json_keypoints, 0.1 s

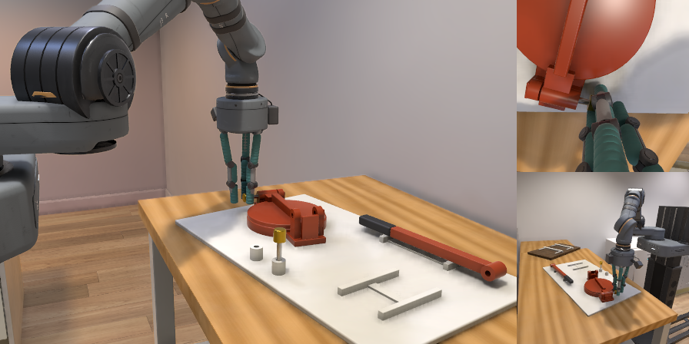R 529 296 44, 0 0 -100, -53 -85 0, 21. Base. Camera 183 -650 353, 36 90 -25, 93 -37 0
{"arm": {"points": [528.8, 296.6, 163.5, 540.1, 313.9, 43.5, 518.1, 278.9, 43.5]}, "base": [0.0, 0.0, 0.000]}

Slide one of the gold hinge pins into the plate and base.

{"arm": {"points": [532.0, 296.2, 163.6, 542.1, 309.7, 43.8, 525.2, 282.7, 43.5]}, "base": [-0.1, 0.0, 0.000]}
